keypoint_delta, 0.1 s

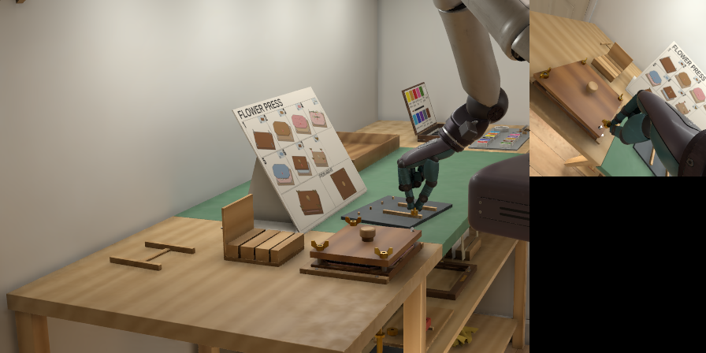R 275 413 1555, -10 99 3, -96 -11 25, 0, tips 15 38 125, 17 51 125, 6 45 63, -10 42 56, -22 42 51. Base. Camera 505, -1 22 98, 100 4 0

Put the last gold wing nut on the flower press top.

R500504501505500498496499500t503511497i501493498m500500500r500500500l501499500 B500500500
